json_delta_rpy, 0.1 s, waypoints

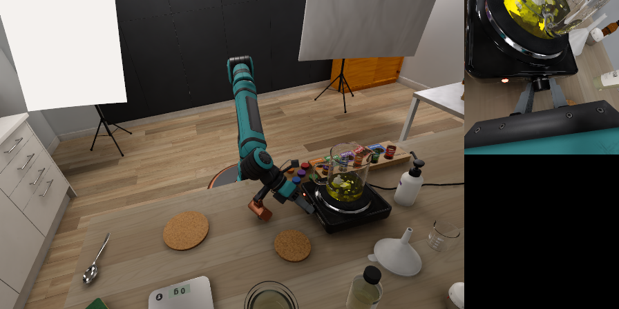R 681 0 949, 51 56 -65, 81 -5 59, 31. Base. Camera 1166 -327 1603, -79 17 -59, 28 95 -12

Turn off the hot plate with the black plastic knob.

{"arm": {"position": {"x": 0.3, "y": -0.7, "z": 0.1}, "rotation": {"roll": 0.0, "pitch": 0.1, "yaw": 0.2}, "grip": 0.00}, "base": {"forward": 0.0, "left": 0.1, "turn_left": 0.0}}
